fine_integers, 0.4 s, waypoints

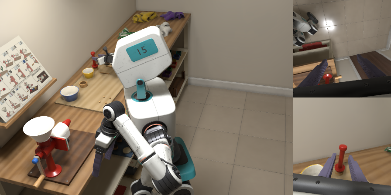R 254 -953 131, 45 -85 -26, -89 -46 0, 42. L 297 345 319, 30 -1 -95, 48 86 15, 102. Base. Camera 242 1307 1264, -12 -82 -56, -98 19 -7
25413,-95306,13113,17911,-10880,13700,4203,29660,34468,31920,7422,27449,1068,10192,0,0,0

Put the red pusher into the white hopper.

27784,-99808,11967,17783,-10901,13649,4203,29638,34488,31924,7421,27450,1075,10192,16,4,4
